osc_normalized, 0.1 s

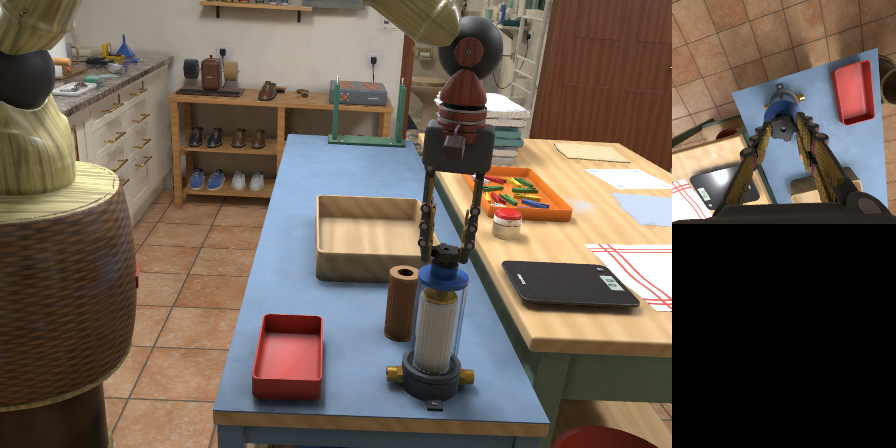R 645 -363 243, 1 -1 -100, -87 50 -1, 40. Base. Camera 241 -1096 597, 28 88 -37, 96 -28 5

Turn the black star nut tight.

[0.000, 0.000, 0.000, -0.001, -0.002, -0.006, 0.58, 0.000, 0.000, 0.000]
